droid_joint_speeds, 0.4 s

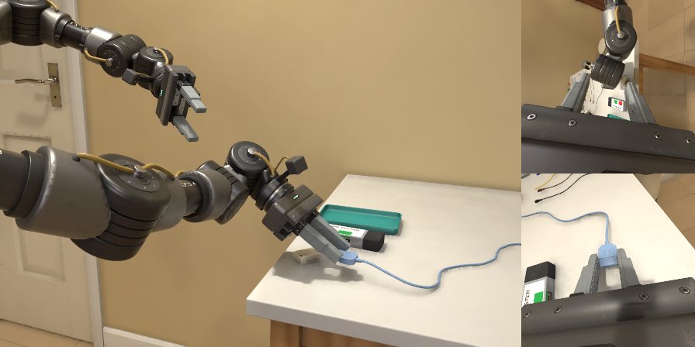R joints 63 -1 -71 42 30 -94 -106, 762 -206 42, 45 -71 -54, -85 -52 -4, 27. L joints 105 33 -122 86 3 36 5, 627 61 221, 6 -91 -41, -10 41 -91, 52. Torso joints 654. Camera 283 -799 377, 47 84 -27, 87 -49 1

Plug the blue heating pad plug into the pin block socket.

[-0.15, 0.67, -0.08, 1.45, 0.65, 0.25, 0.03, 1.00, -0.01, -0.01, 0.00, -0.01, 0.00, 0.00, 0.00, 0.53, 0.001]
